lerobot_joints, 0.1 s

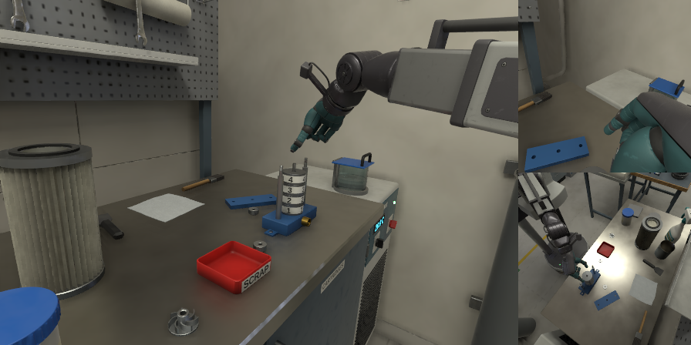R joints 21 96 85 -8 -48 55, 733 -252 201, 49 21 -85, 45 -89 4, 38, tips 15 9 122, 15 87 122, 6 36 86, -8 31 78, -18 32 70. Torso joints 694. Base. Camera 330 340 319, 64 -72 -26, -74 -67 4
{"j1.pos": 20.9, "j2.pos": 96.5, "j3.pos": 85.4, "j4.pos": -8.4, "j5.pos": -47.7, "j6.pos": 55.2, "grip.pos": 41, "thumb_x.pos": 15.3, "thumb_y.pos": 8.9, "thumb_z.pos": 122.0, "index_x.pos": 15.3, "index_y.pos": 87.2, "index_z.pos": 122.4, "middle_x.pos": 6.1, "middle_y.pos": 36.1, "middle_z.pos": 86.2, "ring_x.pos": -8.3, "ring_y.pos": 31.3, "ring_z.pos": 78.2, "little_x.pos": -18.0, "little_y.pos": 32.4, "little_z.pos": 70.2, "t1.pos": 694.5, "forward.pos": 0.0, "left.pos": 0.0, "turn_left.pos": 0.0}

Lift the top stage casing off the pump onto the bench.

{"j1.pos": 21.1, "j2.pos": 93.3, "j3.pos": 44.8, "j4.pos": -12.0, "j5.pos": -42.8, "j6.pos": 67.7, "grip.pos": 43, "thumb_x.pos": 15.3, "thumb_y.pos": 6.9, "thumb_z.pos": 122.0, "index_x.pos": 15.3, "index_y.pos": 86.2, "index_z.pos": 122.4, "middle_x.pos": 6.1, "middle_y.pos": 36.3, "middle_z.pos": 87.4, "ring_x.pos": -8.3, "ring_y.pos": 31.3, "ring_z.pos": 77.4, "little_x.pos": -18.2, "little_y.pos": 32.4, "little_z.pos": 71.4, "t1.pos": 694.5, "forward.pos": -0.2, "left.pos": 0.1, "turn_left.pos": 0.0}
